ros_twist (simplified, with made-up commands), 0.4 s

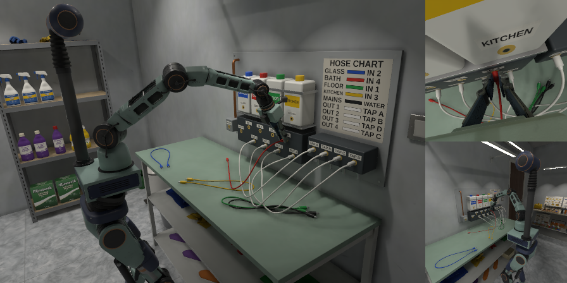R 736 -270 266, 49 0 -87, -1 -100 0, 14. Base. Camera -203 -1215 700, 48 82 -32, 85 -53 -6

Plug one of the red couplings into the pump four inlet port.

twist: {linear: {x: 0.001, y: 0.001, z: -0.001}, angular: {x: 0.00, y: 0.00, z: 0.00}}
gripper: {position: 0.029}
cmd_vel: {linear: {x: -0.001, y: 0.000}, angular: {z: -0.001}}
